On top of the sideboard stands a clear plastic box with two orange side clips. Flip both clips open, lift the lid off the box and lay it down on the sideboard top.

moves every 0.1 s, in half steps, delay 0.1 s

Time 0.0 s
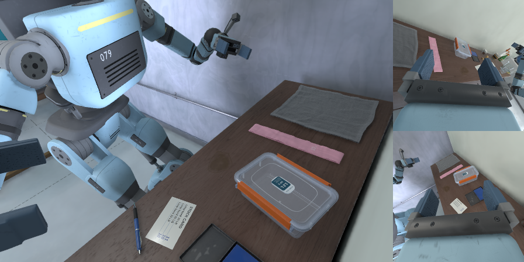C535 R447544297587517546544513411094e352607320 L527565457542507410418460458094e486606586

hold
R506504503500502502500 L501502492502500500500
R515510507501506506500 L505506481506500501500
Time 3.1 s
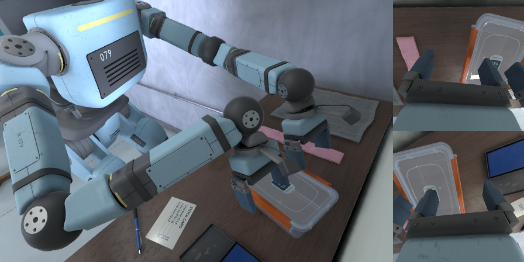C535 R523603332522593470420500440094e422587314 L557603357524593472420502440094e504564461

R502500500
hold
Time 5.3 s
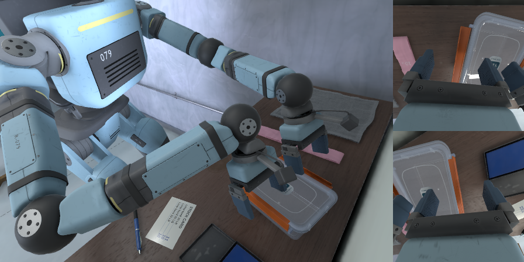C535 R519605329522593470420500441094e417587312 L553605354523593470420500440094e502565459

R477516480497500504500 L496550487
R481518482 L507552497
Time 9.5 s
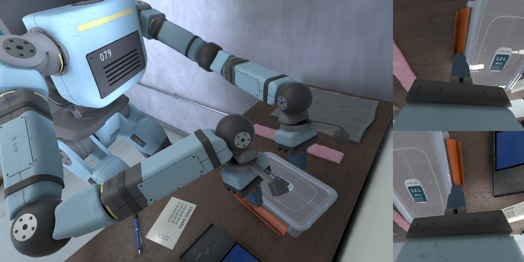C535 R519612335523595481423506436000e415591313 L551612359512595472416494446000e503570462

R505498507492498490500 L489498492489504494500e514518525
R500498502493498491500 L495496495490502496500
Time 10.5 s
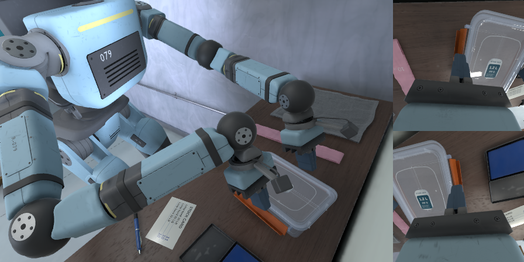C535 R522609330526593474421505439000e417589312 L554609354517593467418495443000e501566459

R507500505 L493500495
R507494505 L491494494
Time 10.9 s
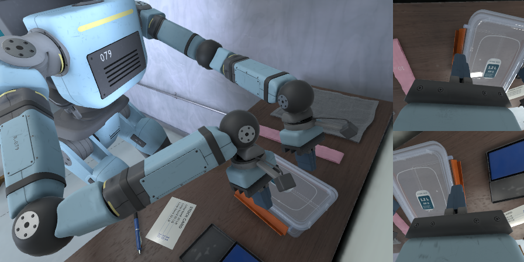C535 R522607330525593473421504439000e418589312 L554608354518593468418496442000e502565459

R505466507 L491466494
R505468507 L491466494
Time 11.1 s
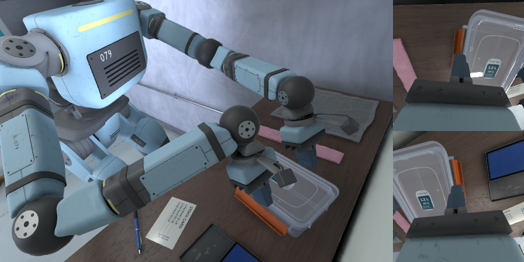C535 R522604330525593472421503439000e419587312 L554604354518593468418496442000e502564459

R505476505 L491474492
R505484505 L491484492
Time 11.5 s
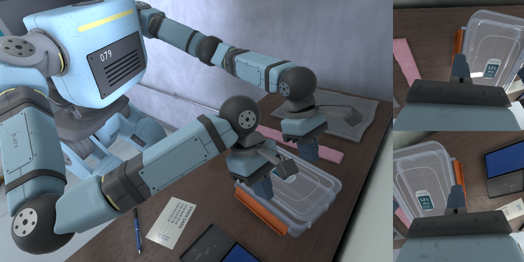C535 R522600330525593472421503439000e420586312 L555600354518593468418496442000e503563459

R503498509 L490498496
R500498522 L484498509
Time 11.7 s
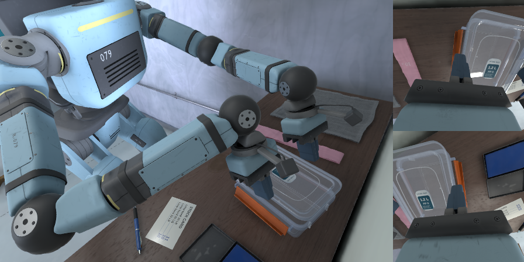C535 R522600330525593472421503439000e420586312 L554600354518593468418496442000e503563460

R495498542 L479500527498502502500
R485498573503502496500e510496504 L472500556
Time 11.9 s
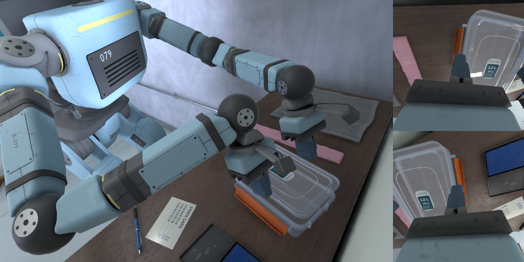C535 R521600334525593472421503439000e420587312 L553600358519593468418497443000e506567465

R477498597503504496500e514482498 L464500579498504502500
R473498609502504498500e521468494 L459500592497506504500
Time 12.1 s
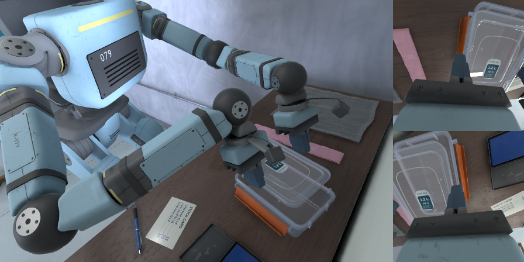C535 R518600343525593472420504441000e421585312 L551600367519593468418497443000e512574476

R472500613502504498500e531468499 L457500594
R470500613502504498500e538468505 L457500594497504504500
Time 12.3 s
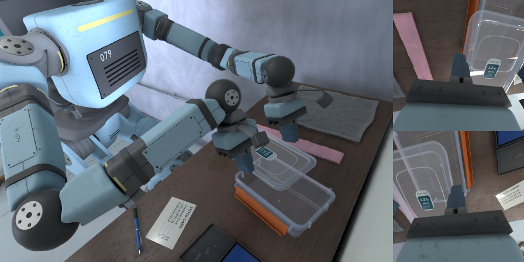C535 R514600355524593471419503442000e424581311 L547600378518593467417497445000e516580488

R470500613502504498500e545460508 L457502594499506504500
R473500607e551454511 L460504590499506504500
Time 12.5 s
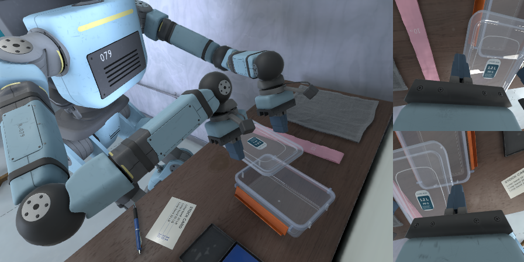C535 R511601366524593471418503443000e428577312 L544600389518593467416497446000e518584499

R477502599503504496500e552462517 L461506585
R482514582e542476517 L466516567499504504500
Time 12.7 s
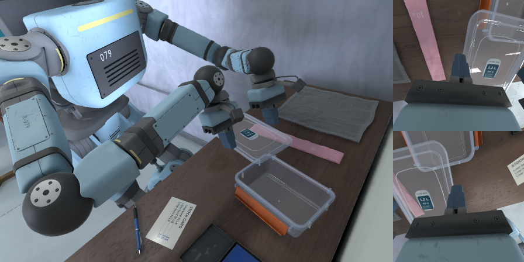C535 R507601377524593470417503444000e434572313 L541601398517593466415497447000e519588508

R487526561 L472528546
R496544536 L480546523
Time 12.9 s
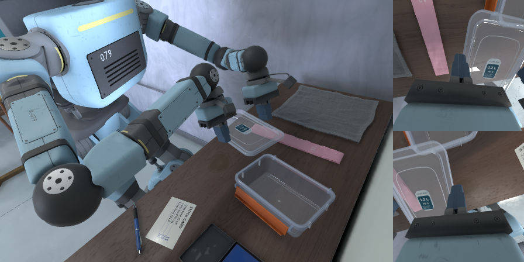C535 R505604383524593470417503445000e437572315 L539603404517593466415497448000e519590515

R501560516 L485562505
R507568505 L489570494
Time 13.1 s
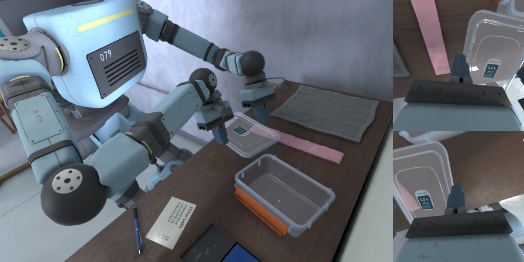C535 R505610384523593471417503444000e436575316 L539610406517593467415496448000e518593517

R508568501 L492570490
R510556502 L493558491
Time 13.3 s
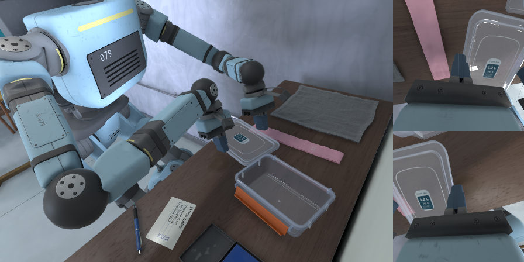C535 R505618384523593471417503445000e435578317 L539617405516593467415496448000e516596517

R510542502 L493544491
R508526503 L491528492
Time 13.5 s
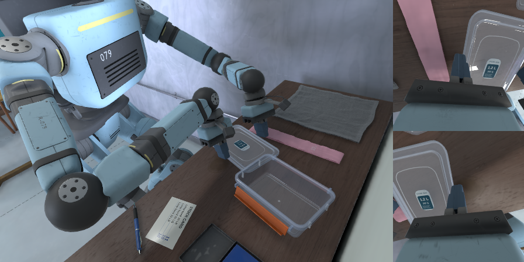C535 R506623384523593471417503445000e434580317 L540622405516593467415496448000e515597517

R506512503 L489516494
R506504503
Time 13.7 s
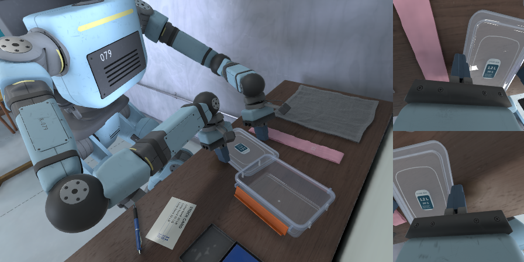C535 R506624384523593471417503445000e434581317 L540624405516593467415496448000e515598518

hold
hold
R498500500 L496500499
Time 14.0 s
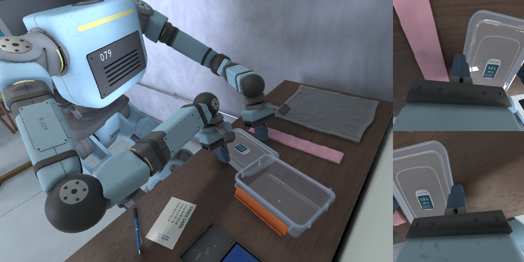C535 R506624384524593471417504445000e434581317 L540624405516593467415496448000e515598517

R492496497 L502498502
R493480495 L505482505
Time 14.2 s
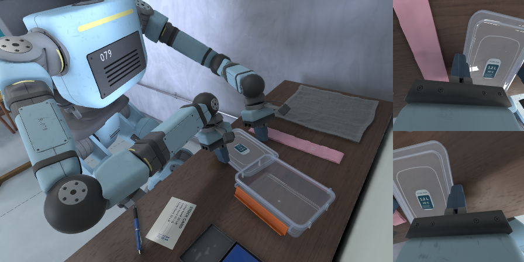C535 R505624383524593471417505445000e433581317 L540624405515593466414496448000e515598518

R496462497500502500519e504478490 L503460505500500500519
R496438501 L501436504
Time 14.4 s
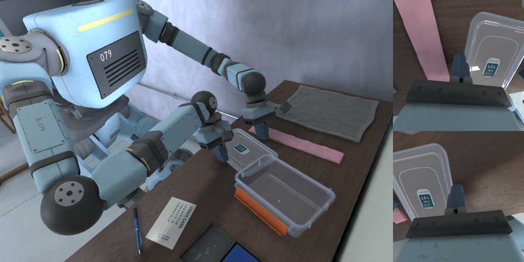C535 R505620383524593471417505445006e433579316 L540620406515593466414495448000e516596518

R493422505500500500540 L499422508500500500540
R486418510500500500540e514460492 L497418516500500500540
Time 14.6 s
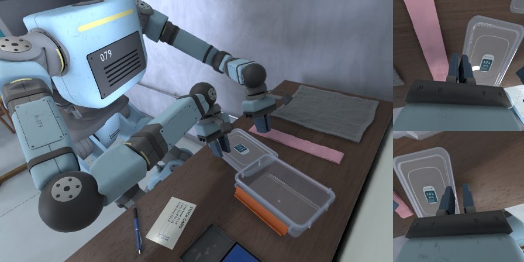C535 R504612383524593471417505445040e434575315 L540612406515593466414495448028e518593518

R481426513500500500540e518440489 L496424524500500500540
R481444513500500500535e514448490 L496444524500500500540
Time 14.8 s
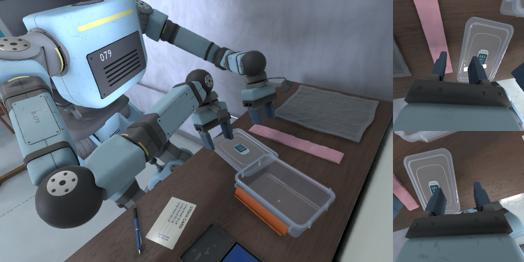C535 R502603385525593471417505445080e436569314 L540603409516593466414496448067e520590519

R484464511e509462493 L499466520500500500527
R489484504e505478497 L500484510
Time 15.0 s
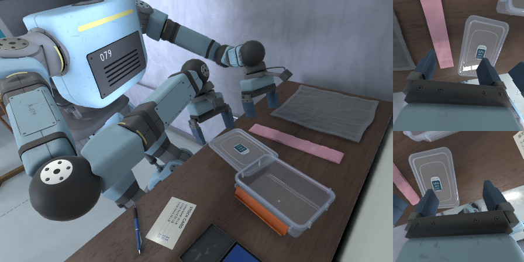C535 R500599386525593471417505445094e438565313 L539599411516593466414496448094e521589521

hold
R500500500
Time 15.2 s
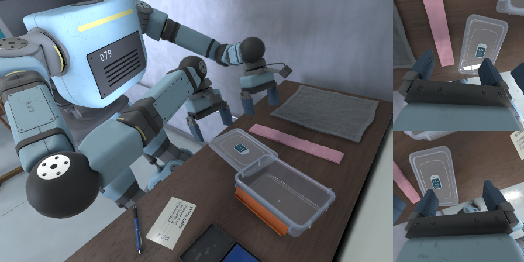C535 R499598386524593471417505445094e438564313 L539598412516593466414496448094e521588521

hold
L500500500
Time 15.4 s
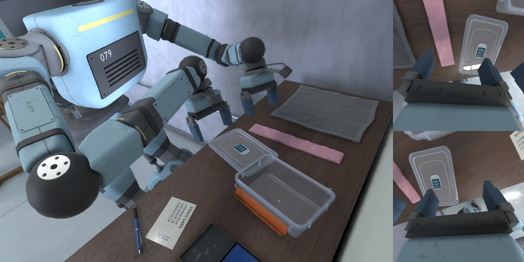C535 R499598386524593471417505445094e438564313 L539598411516593466414496448094e521588521

hold
hold
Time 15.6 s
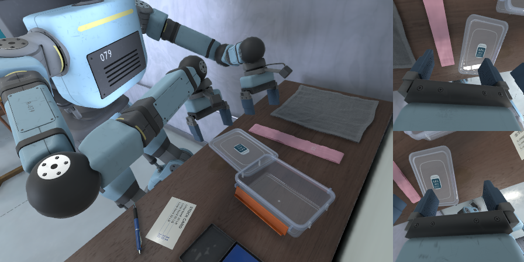C535 R499598386524593471417505445094e438564313 L539598412516593466414496448094e521588521

hold
hold
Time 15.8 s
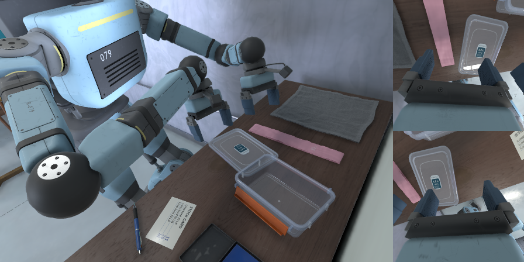C535 R499598386524593471417505445094e438564313 L539598411516593466414496448094e521588521

hold
hold
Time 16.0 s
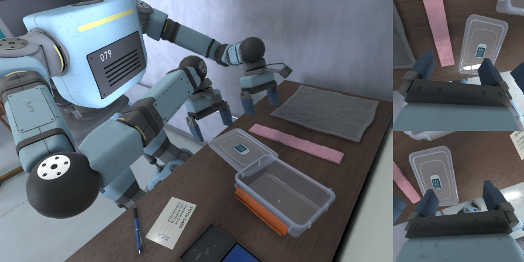C535 R499598386524593471417505445094e438564313 L539598411516593466414496448094e521588521

done
